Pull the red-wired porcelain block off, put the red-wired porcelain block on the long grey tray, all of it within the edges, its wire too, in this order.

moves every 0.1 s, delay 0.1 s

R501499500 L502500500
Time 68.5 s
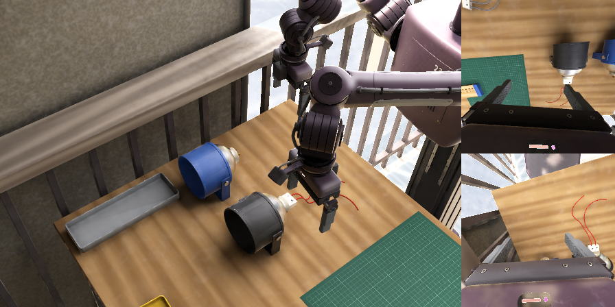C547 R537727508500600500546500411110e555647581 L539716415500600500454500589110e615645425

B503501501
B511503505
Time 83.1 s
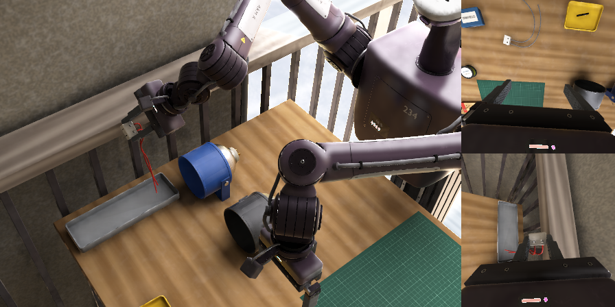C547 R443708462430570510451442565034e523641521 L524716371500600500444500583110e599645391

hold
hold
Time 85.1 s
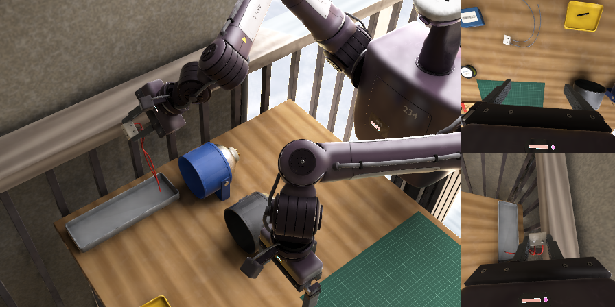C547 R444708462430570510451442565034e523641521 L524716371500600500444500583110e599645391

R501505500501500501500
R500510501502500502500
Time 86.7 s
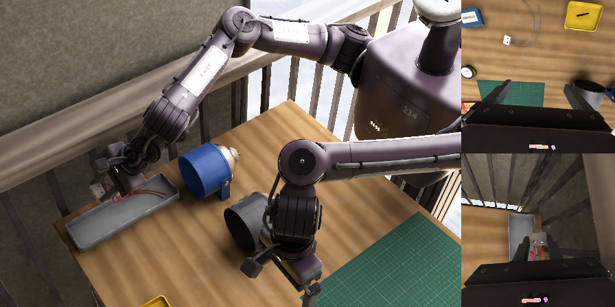C547 R422743444437577502446454571034e504673507 L524716371500600500444500583110e599645391

R485527487494500497500
R487527488494499496500
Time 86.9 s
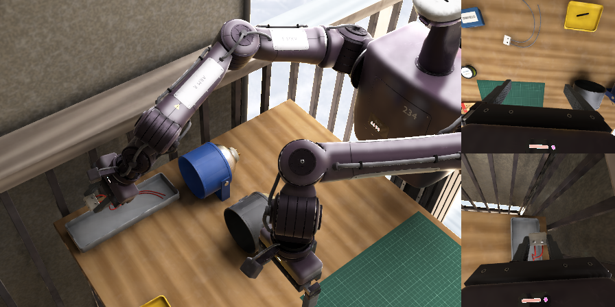C547 R418749441438579499446458573034e504678502 L524716371500600500444500583110e599645391

R489526489493499495500
R491524492492500494500
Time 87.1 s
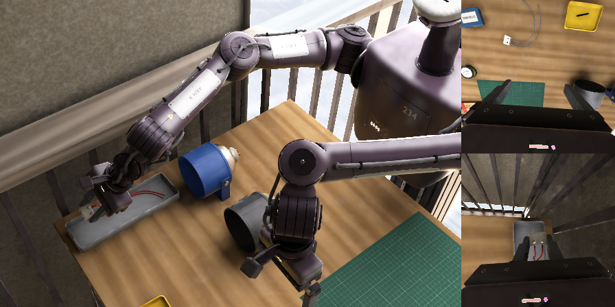C547 R414756438441581495444463574034e504683498 L524716371500600500444500583110e599645391

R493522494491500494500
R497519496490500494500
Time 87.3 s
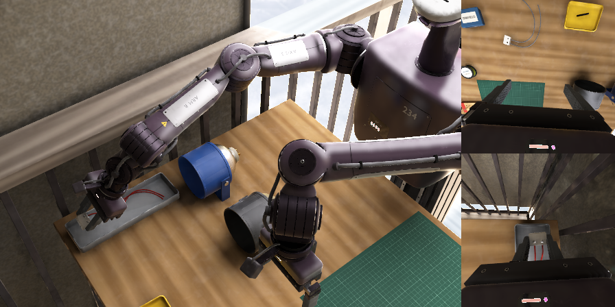C547 R412761437446583490442471576034e504689495 L524716371500600500444500583110e599645391

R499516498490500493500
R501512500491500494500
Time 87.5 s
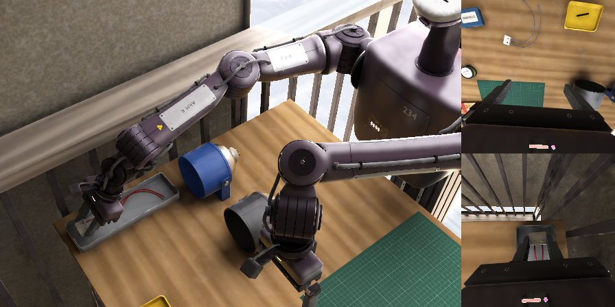C547 R411765436450585484441480578034e504693494 L524716371500600500444500583110e599645391

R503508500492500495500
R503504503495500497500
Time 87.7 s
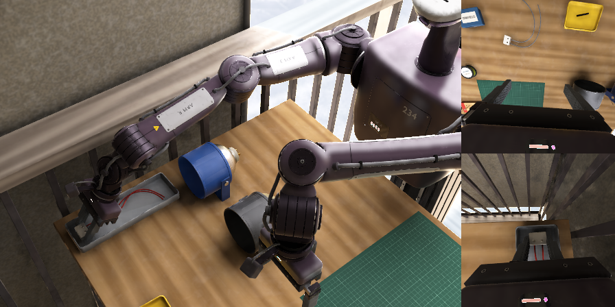C547 R411768435454586478440488579034e504696493 L524716371500600500444500583110e599645391

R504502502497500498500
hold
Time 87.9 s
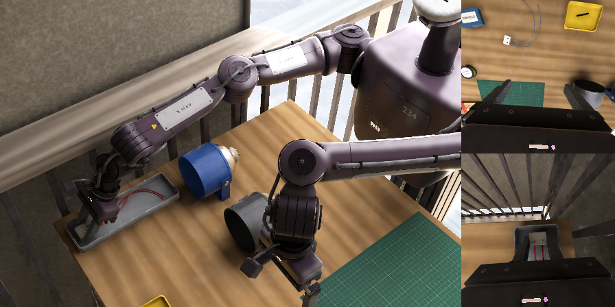C547 R410769435456586475440492579034e504697494 L524716371500600500444500583110e599645391

hold
hold
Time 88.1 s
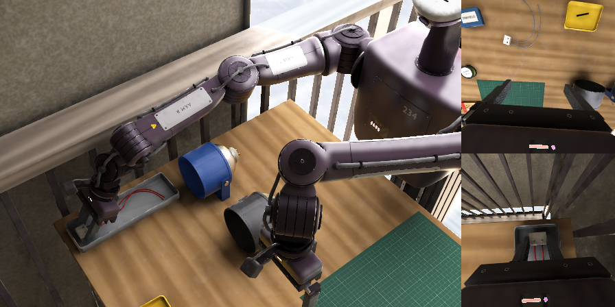C547 R410769435456586475440493580034e504697494 L524716371500600500444500583110e599645391

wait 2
R503499502500500500510
R503499502500500500507
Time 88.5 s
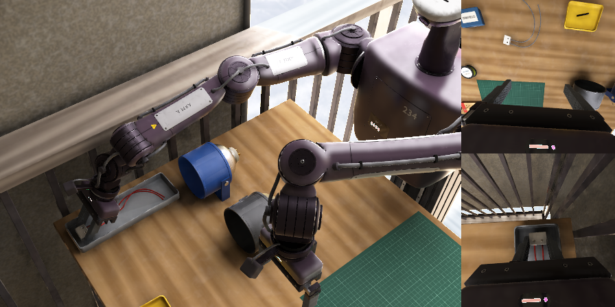C547 R410769435456586475440493580034e504697494 L524716371500600500444500583110e599645391

hold
hold
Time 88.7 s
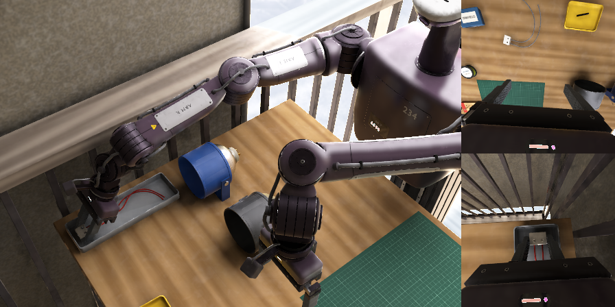C547 R410769435456586475440493580043e504697493 L524716371500600500444500583110e599645391

R504499501
R505496502
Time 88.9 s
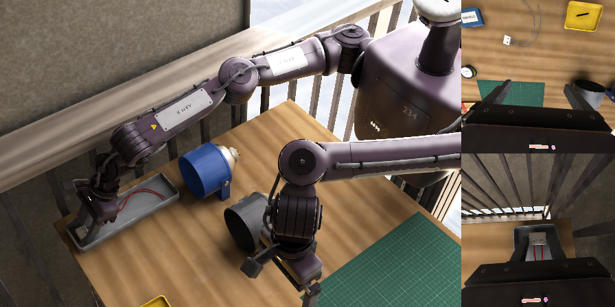C547 R410769435456586475440493580041e504697493 L524716371500600500444500583110e599645391

R506492503501500501500
R508485505503500503500
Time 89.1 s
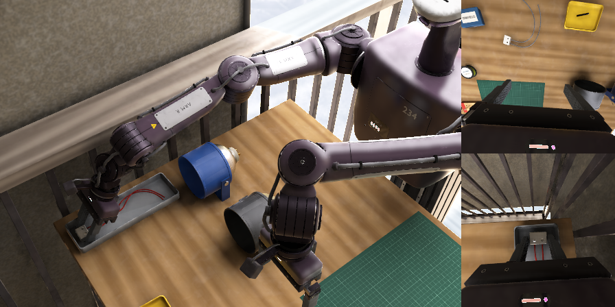C547 R411768435456586475440492580041e504697494 L524716371500600500444500583110e599645391

R511479505505500504500
R512475505505500503500
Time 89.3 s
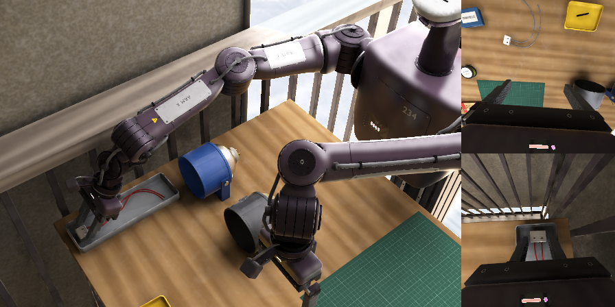C547 R412765436454586478440489579041e503694498 L524716371500600500444500583110e599645391

R513473504505500503500
R517470502505500504500
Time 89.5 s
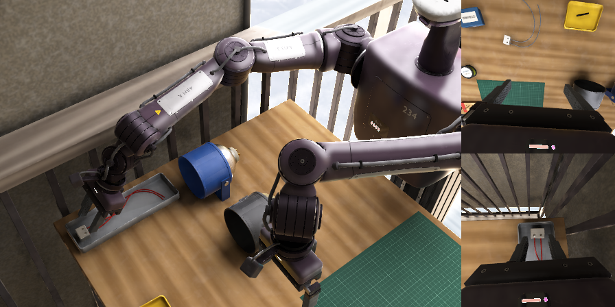C547 R414759437452585481441484579041e502689501 L524716371500600500444500583110e599645391

R521468501505500504500
R523468500505500503500
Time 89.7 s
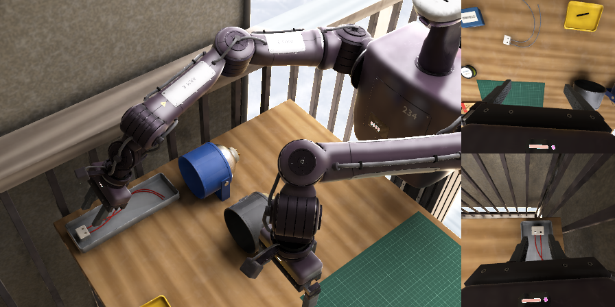C547 R418753437449584484441479578041e502685504 L524716371500600500444500583110e599645391

R523470499504500502500
R517477499503500502500
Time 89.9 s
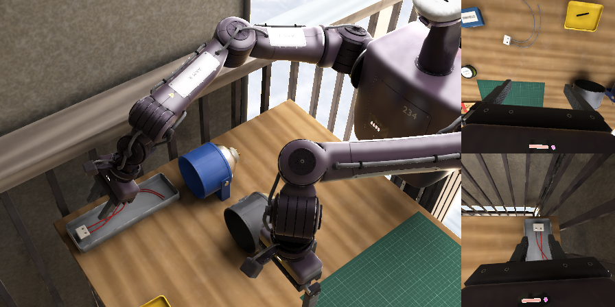C547 R423746437447584487441475577041e502680507 L524716371500600500444500583110e599645391

R511485499
R506494500
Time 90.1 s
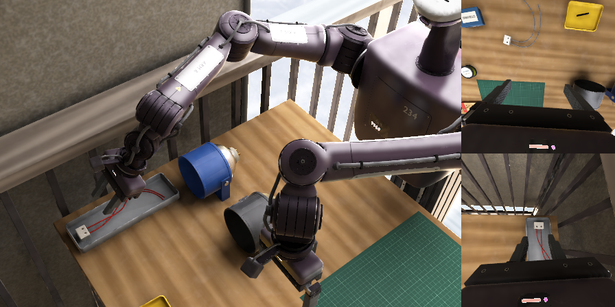C547 R426741437446583488442473577041e503677508 L524716371500600500444500583110e599645391

hold
R501499501
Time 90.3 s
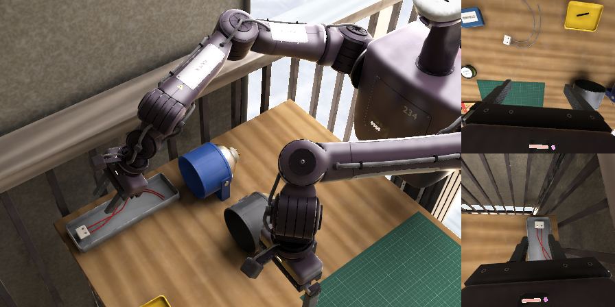C547 R427741436446583489442473577041e503676508 L524716371500600500444500583110e599645391

hold
hold
